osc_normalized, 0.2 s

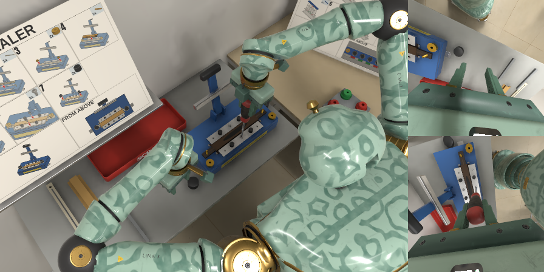R 411 -27 235, 0 1 -100, -99 -13 0, 29. L 359 231 142, 1 0 -100, -28 96 0, 44. Base. Camera 1 392 1096, 41 -27 -87, -55 -83 1

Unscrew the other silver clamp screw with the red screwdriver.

[-0.005, 0.001, -0.009, -0.002, -0.002, -0.516, 0.99, 0.000, 0.000, 0.000, 0.000, 0.000, 0.000, 0.20, 0.000, 0.000, 0.000]
